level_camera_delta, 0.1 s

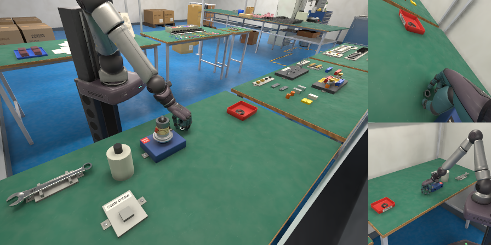R 13 527 703, 0 100 -1, 98 0 -19, 16, tips 15 25 124, 15 68 125, 6 44 75, -10 40 66, -21 39 60. Base. Camera 542, 2 58 82, 100 -4 0

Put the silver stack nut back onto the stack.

R500500500500500500496t500505500i500495500m500500500r500500500l501500500 B500500500
